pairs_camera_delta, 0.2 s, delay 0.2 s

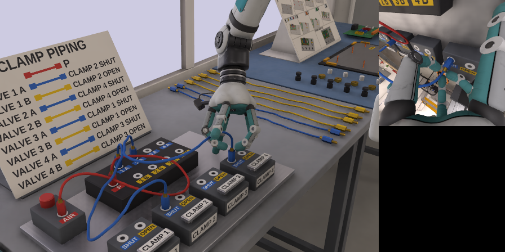R 94 53 950, -3 98 -19, 100 2 -7, 18, tips 0 -17 133, 113 -37 129, 10 14 133, -10 14 133, -112 -36 130. Base. Camera 558, -1 -89 -45

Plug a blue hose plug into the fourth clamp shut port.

position x=+2 y=-28 z=-3 rotation rx=+0.0 ry=+0.3 rz=+0.6 grip=+1 thumb thumb_x=+0 thumb_y=-1 thumb_z=+0 index index_x=-1 index_y=+1 index_z=+1 middle middle_x=+1 middle_y=+0 middle_z=+1 ring ring_x=+0 ring_y=+0 ring_z=+0 little little_x=+1 little_y=+0 little_z=+0 | base forward=+0 left=+0 turn_left=+0.0
